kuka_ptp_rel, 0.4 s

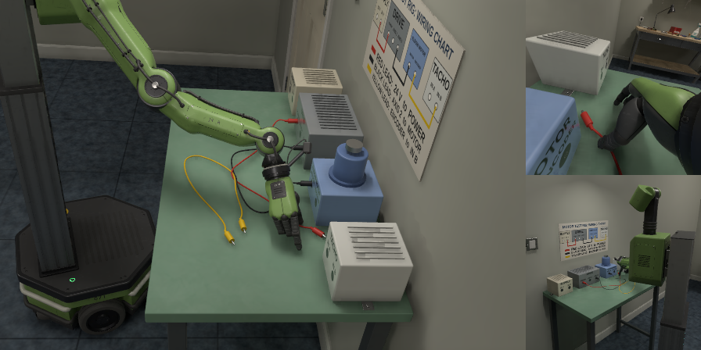R joints 26 48 41 -59 105, 444 -736 16, 34 -21 -92, -44 -90 4, 51, tips 17 1 124, 15 91 126, 6 43 74, -10 40 66. Torso joints 721. Base. Camera -41 -1515 857, 35 72 -60, 92 -37 9

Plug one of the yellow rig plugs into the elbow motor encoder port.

PTP_REL {A1 0.59, A2 1.23, A3 -2.99, A4 -1.68, A5 2.15}
GRIP(46.4)
SET_thumb({thumb_x -1.3, thumb_y 1.5, thumb_z -0.1})
